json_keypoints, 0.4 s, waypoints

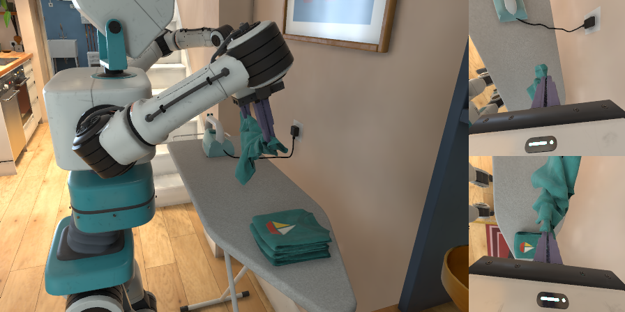R 451 -44 1132, 31 1 -95, 95 6 31, 3. L 474 205 1128, 32 0 -95, 95 -5 32, 3. Base. Camera 85 -860 1434, 29 88 -38, 95 -30 2
{"right": {"points": [414.1, -45.7, 1246.6, 439.8, -44.7, 1128.8, 461.9, -43.3, 1136.0]}, "left": {"points": [435.3, 205.2, 1241.5, 484.6, 204.8, 1131.5, 462.9, 206.1, 1124.1]}, "base": [0.0, 0.0, 0.000]}

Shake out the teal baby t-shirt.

{"right": {"points": [411.9, -44.3, 1297.4, 453.0, -43.1, 1184.2, 472.3, -42.1, 1193.2]}, "left": {"points": [420.8, 207.8, 1293.4, 482.0, 208.3, 1189.6, 463.0, 208.7, 1180.6]}}
